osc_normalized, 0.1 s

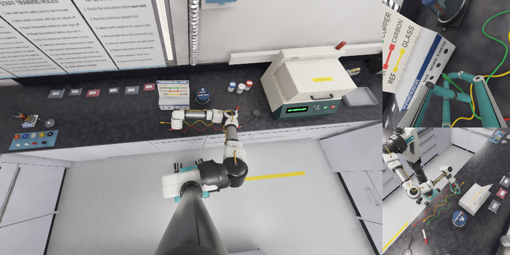R 589 10 66, 67 -8 -74, -73 14 -67, 39, tips 0 54 155, 10 6 199, -11 7 199. Base. Camera 35 -14 1108, 36 -5 -93, -16 -99 0

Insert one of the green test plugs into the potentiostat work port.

[0.006, 0.001, -0.002, 0.000, 0.000, 0.000, 0.73, 0.000, 0.000, 0.000, 0.000, 0.000, 0.000, 0.000, 0.000, 0.000, 0.000, 0.000, 0.000]
